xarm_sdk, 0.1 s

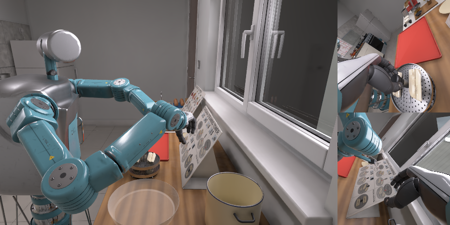R 579 -240 272, 30 31 -90, 63 65 44, 40, tips 15 19 124, 21 74 125, 4 75 125. L 445 -24 132, -9 1 -100, 35 -94 -4, 24, tips 16 -26 124, 21 -64 125, 4 -66 125. Base. Camera 341 -912 573, 23 93 -29, 97 -24 1
right.set_servo_cartesian([579.3, -240.4, 271.6, 154.2, -0.2, 135.9])
right.set_gripper_position(351)
right.move_thumb(15.1, 19.4, 124.0)
right.move_index(21.0, 73.7, 125.1)
right.move_middle(4.4, 74.6, 125.0)
left.set_servo_cartesian([445.2, -24.0, 131.9, -177.7, 4.5, 20.6])
left.set_gripper_position(214)
left.move_thumb(16.4, -26.0, 124.0)
left.move_index(21.1, -64.2, 124.9)
left.move_middle(4.0, -66.2, 125.0)
base.move(0.0, 0.0, 0.0)

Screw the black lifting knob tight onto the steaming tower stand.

right.set_servo_cartesian([579.4, -239.9, 271.5, 154.2, -0.1, 135.9])
right.set_gripper_position(355)
right.move_thumb(15.2, 19.1, 124.1)
right.move_index(21.0, 73.9, 125.1)
right.move_middle(4.4, 75.0, 125.0)
left.set_servo_cartesian([444.5, -25.5, 130.9, -177.7, 4.5, -2.9])
left.set_gripper_position(79)
left.move_thumb(16.9, -43.5, 119.3)
left.move_index(20.7, -54.2, 121.7)
left.move_middle(4.6, -60.9, 123.2)
